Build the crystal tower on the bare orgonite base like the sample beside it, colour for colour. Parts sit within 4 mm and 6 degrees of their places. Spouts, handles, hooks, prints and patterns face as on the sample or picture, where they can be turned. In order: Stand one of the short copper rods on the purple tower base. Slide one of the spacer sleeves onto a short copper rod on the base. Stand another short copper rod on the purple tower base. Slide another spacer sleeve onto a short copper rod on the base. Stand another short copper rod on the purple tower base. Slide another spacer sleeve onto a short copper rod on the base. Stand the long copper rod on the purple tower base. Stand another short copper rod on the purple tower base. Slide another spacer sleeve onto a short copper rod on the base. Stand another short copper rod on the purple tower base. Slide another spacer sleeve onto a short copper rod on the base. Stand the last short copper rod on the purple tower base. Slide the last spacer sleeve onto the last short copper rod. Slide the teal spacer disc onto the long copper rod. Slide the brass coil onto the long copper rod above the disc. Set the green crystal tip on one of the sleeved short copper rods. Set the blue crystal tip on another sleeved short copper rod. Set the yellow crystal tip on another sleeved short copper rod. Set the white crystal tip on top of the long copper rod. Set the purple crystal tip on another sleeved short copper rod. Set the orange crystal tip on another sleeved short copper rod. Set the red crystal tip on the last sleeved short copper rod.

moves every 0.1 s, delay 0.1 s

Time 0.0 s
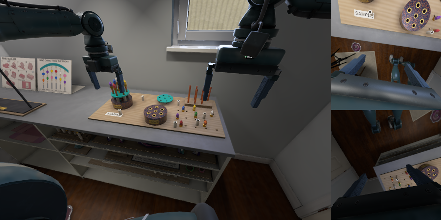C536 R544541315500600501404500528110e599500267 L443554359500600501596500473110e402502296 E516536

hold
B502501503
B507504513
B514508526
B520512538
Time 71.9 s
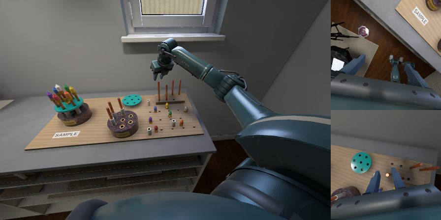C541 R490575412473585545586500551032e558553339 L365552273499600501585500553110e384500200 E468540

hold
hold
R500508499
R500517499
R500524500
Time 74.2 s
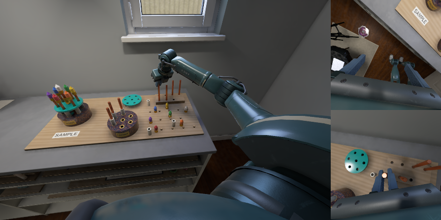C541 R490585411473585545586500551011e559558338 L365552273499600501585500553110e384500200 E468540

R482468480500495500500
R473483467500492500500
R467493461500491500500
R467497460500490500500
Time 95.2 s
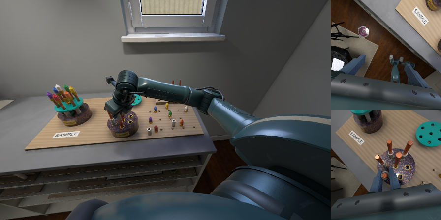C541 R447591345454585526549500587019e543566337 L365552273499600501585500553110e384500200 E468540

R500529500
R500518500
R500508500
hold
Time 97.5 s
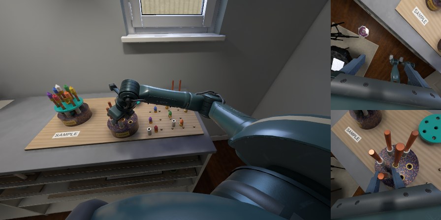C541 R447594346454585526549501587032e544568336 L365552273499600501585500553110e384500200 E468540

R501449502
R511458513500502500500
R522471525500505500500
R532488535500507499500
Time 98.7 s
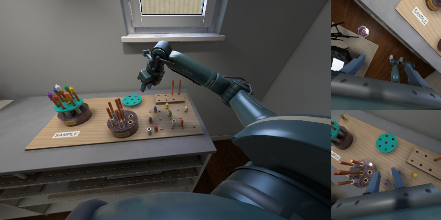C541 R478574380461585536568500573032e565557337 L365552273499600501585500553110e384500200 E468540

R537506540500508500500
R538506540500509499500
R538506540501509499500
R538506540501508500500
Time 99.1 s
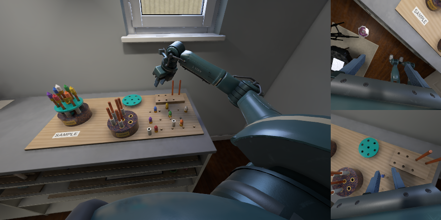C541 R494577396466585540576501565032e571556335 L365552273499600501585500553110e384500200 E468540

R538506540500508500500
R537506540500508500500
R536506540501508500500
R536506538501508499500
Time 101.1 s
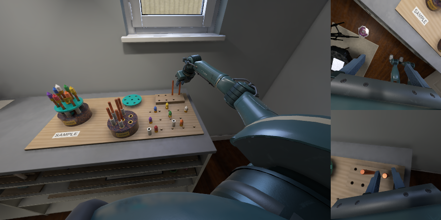C541 R526595430476585547589500545032e568558336 L365552273499600501585500553110e384500200 E468540

R500500500500500500468
R500500500
hold
hold
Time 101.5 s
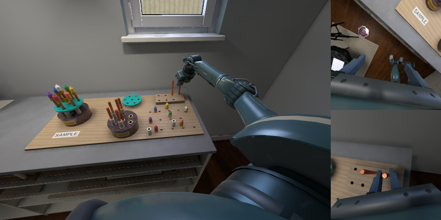C541 R526595430476585547589500545012e568558336 L365552273499600501585500553110e384500200 E468540

hold
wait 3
R500491500
R500481499
R496467497500499500500
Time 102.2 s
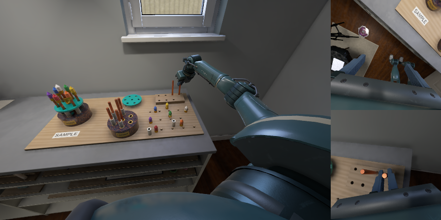C541 R526594430476585547589500545011e568558336 L365552273499600501585500553110e384500200 E468540

R490460491500498500500
R477469480500496500500
R466484470500494500500
R460495464500493500500
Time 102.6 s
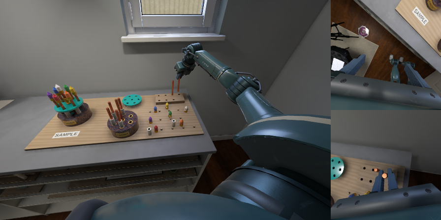C541 R522581426475585547588500548011e569554336 L365552273499600501585500553110e384500200 E468540

R460497463500493501500
R459499462499493501500
R459499463499493500500
R459499463500492500500
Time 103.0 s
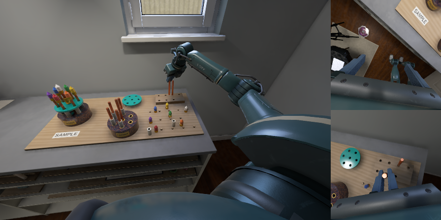C541 R505579411470585544583500556011e571556336 L365552273499600501585500553110e384500200 E468540

R459499463500492500500
R459499462500493500500
R459498463500493500500
R459498463500492501500
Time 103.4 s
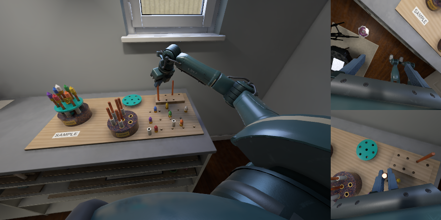C541 R488579395466585541576499564011e566558336 L365552273499600501585500553110e384500200 E468540

R460498463499492501500
R460498463499493500500
R460498463500493500500
R462499464500493500500
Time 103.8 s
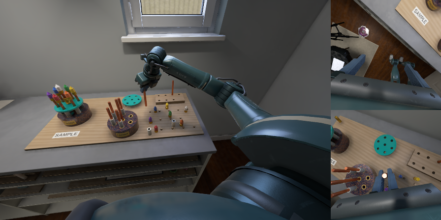C541 R470579380462585536569500572011e558559338 L365552273499600501585500553110e384500200 E468540

R465498467500493500500
R472498474500495500500
R481499482500497501500
R490500491500498501500
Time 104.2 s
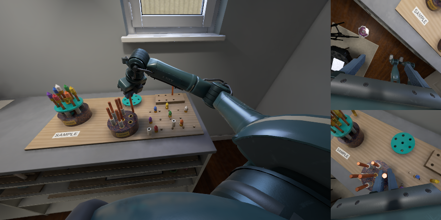C541 R456578367459585533562500578011e547559339 L365552273499600501585500553110e384500200 E468540

hold
hold
hold
R500504499
R500509499
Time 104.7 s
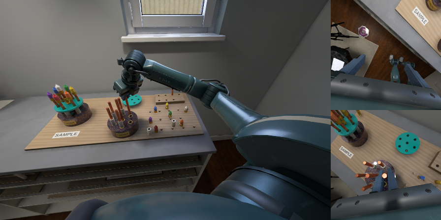C541 R453578364458585532561500579011e545560338 L365552273499600501585500553110e384500200 E468540

R501512499
R501511500
R500512500
R500514499
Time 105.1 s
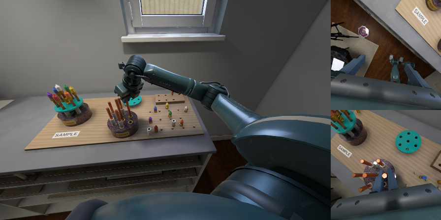C541 R453582364458585532561500579011e546562338 L365552273499600501585500553110e384500200 E468540

R500520500
R499525500
R499522500
R500521500
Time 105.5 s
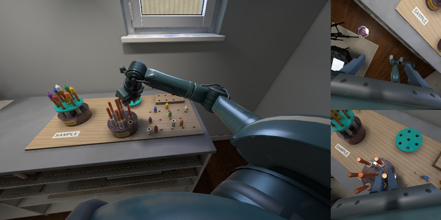C541 R453587364457584533561500579011e547564338 L365552273499600501585500553110e384500200 E468540

R500516500
hold
hold
R500513500
R500515500
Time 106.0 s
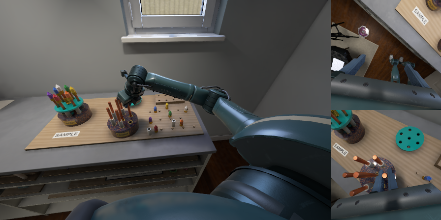C541 R453590364457584534561499579011e548565337 L365552273499600501585500553110e384500201 E468540

hold
hold
R500510500
R500506500
R500503500
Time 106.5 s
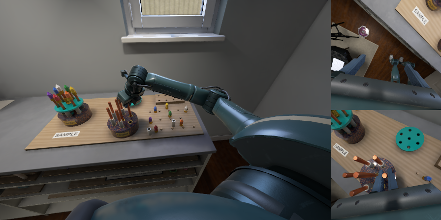C541 R453589365457584534561500579011e548566337 L365552273499600501585500553110e384500201 E468540

R500500499
hold
R500499499499500499520
hold
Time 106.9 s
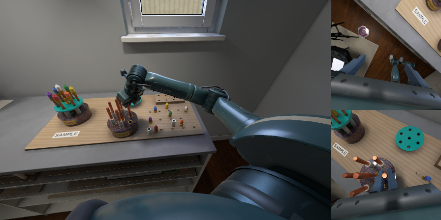C541 R453589364457584533561500579015e548565337 L365552273499600501585500553110e384500200 E468540

hold
hold
hold
hold
R500491500
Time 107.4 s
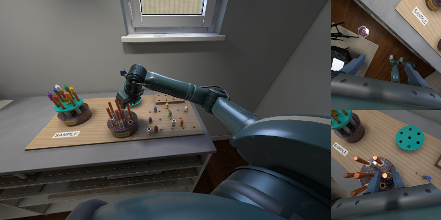C541 R453589364458585532561500579031e547565337 L365552273499600501585500553110e384500200 E468540

R502481500
R508472499500498500500
R517471499500496500500
R530488497500493500500
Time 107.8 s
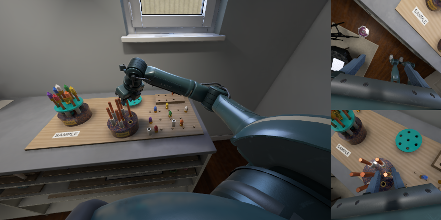C541 R455582364458585532560500580031e548562338 L365552273499600501585500553110e384500200 E468540

R542511495500490500500
R548524495499489500500
R548526495499489500500
R547526494500489500500
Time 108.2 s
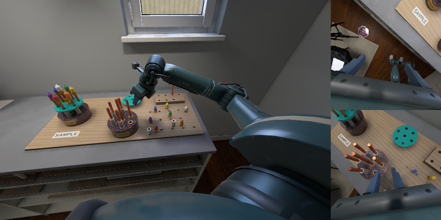C541 R470583362454585526549500587031e565562336 L365552273499600501585500553110e384500200 E468540

R547526493500488500500
R548526494500488500500
R547525495500489500500
R546524495500489500500
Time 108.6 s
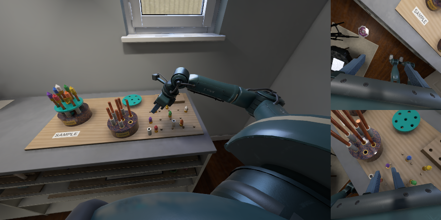C541 R490594359450585518534500594031e587562326 L365552273499600501585500553110e384500200 E468540

R543523495500490500500
R534519495500492500500
R524513497500494499500
R512507499
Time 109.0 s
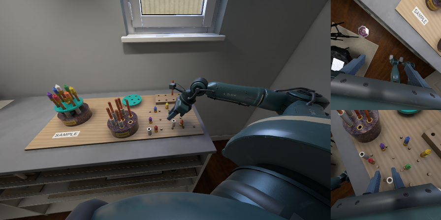C541 R509604357448585511519500598031e603553315 L365552273499600501585500553110e384500200 E468540

hold
R500500500
hold
R500501500
R500505501
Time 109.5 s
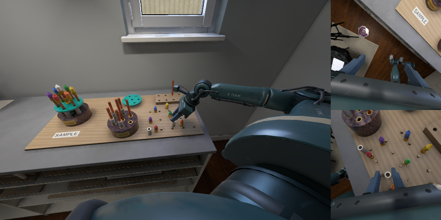C541 R511605357448585510518500598031e604553315 L365552273499600501585500553110e384500200 E468540

R500511501
R500516501
R500519500
R499517500
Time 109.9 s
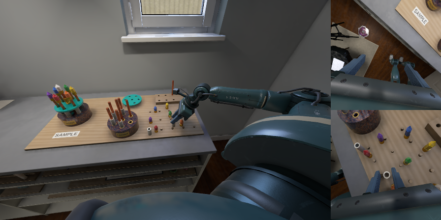C541 R511610357448585510517500598031e603554315 L365552273499600501585500553110e384500200 E468540

R500514500
R500508500
R500503500
hold
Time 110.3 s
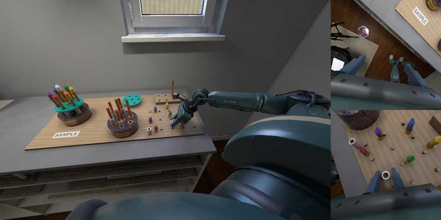C541 R510615357448585510518500598031e603556315 L365552273499600501585500553110e384500200 E468540

R500500500499500500483
hold
hold
hold
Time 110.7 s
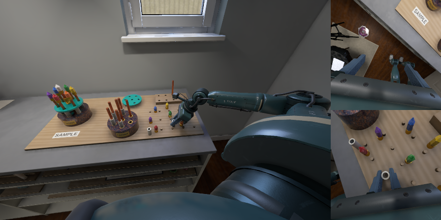C541 R511615357448585509518500598019e603556315 L365552273499600501585500553110e384500200 E468540

hold
R500500500500500501493
R500500500500500501504
hold
hold
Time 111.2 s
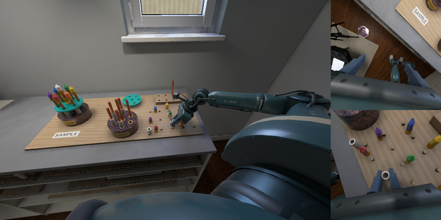C541 R510615357447585509517501598019e603556315 L365552273499600501585500553110e384500200 E468540

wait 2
R500492500
R499482500
R492470501501501500500
R484464502500503499500
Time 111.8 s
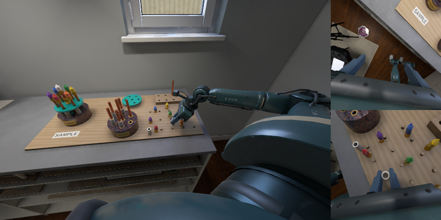C541 R510610357448585509518500598019e603555315 L365552273499600501585500553110e384500200 E468540

R471465502500504499500
R461470503500506500500
R456473503500507500500e464513526
R456473503500507500500
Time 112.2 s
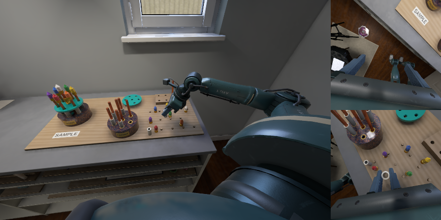C541 R495595358449585513526500597019e592560324 L365552273499600501585500553110e384500200 E468540

R456473503500507500500
R456473503500508500500
R456474503500508500500
R457474503501507500500
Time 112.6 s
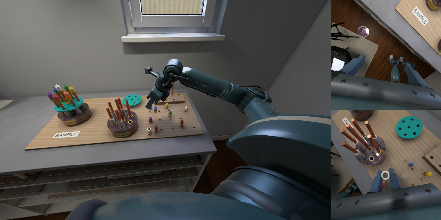C541 R479585360451585518535500593019e577562332 L365552273499600501585500553110e384500200 E468540

R459475503501506501500
R462477503500506501500
R470482502500505500500
R480487501500504500500
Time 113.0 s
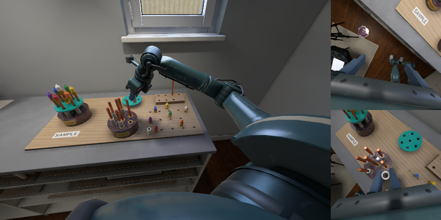C541 R462575361452585523544501590019e558559338 L365552273499600501585500553110e384500200 E468540

R490493501
hold
hold
hold
hold
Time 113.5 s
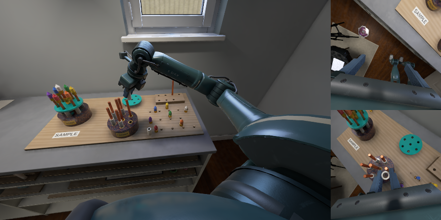C541 R458572361453585524546500589019e551557339 L365552273499600501585500553110e384500200 E468540

R493502503
R487503506
R487506506
R491508504
R496509502
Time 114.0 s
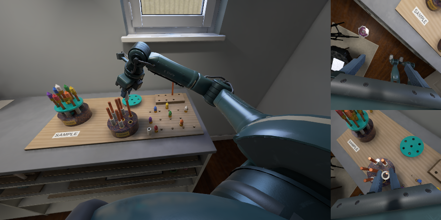C541 R454573363453585524546500589019e548557339 L365552273499600501585500553110e384500200 E468540

R498508501
R499505500
R500502500
hold
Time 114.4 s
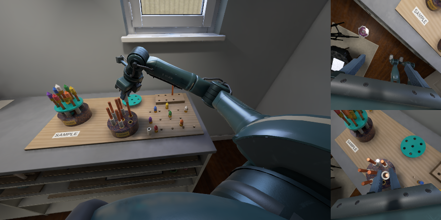C541 R453577364453585524546500589019e547559339 L365552273499600501585500553110e384500200 E468540

hold
R500509500
R500520500
R500532500
R500538500
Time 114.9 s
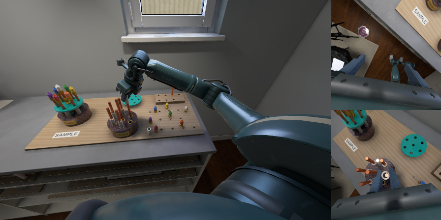C541 R453581364453585524546500589019e548561338 L365552273499600501585500553110e384500200 E468540

R500541500
R500538500
R500529500
R500518500
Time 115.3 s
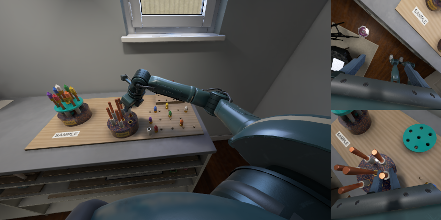C541 R453597364453585524546500589019e550568336 L365552273499600501585500553110e384500200 E468540

hold
R500503500
hold
hold
R500500500
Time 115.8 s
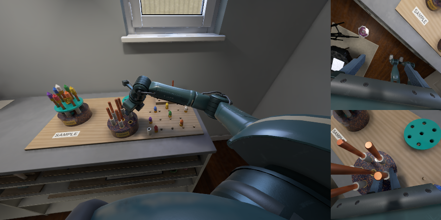C541 R453601364453585524546500589019e551570335 L365552273499600501585500553110e384500200 E468540

hold
hold
hold
R500500500500500500513
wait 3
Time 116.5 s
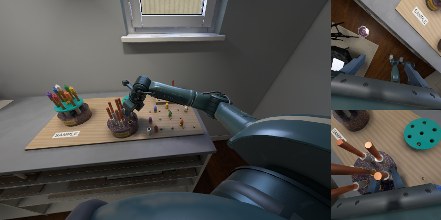C541 R453601364453585524546500589032e551570335 L365552273499600501585500553110e384500200 E468540

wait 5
R501500500
hold
hold
hold
R500492500
R500483500
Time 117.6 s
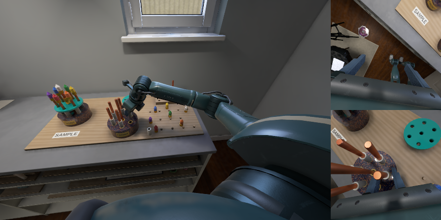C541 R453601364453585524546500589032e551570335 L365552273499600501585500553110e384500200 E468540

R499469500
R499459500
R499451500
R502450502
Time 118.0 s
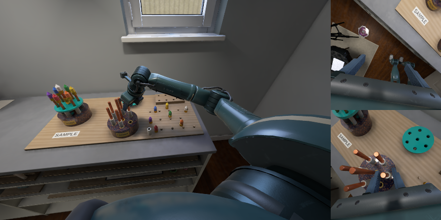C541 R453587364453585524546500589032e549563338 L365552273499600501585500553110e384500200 E468540

R510457511500502499500
R519469521500505499500
R528485531500508500500
R534500537500509500500
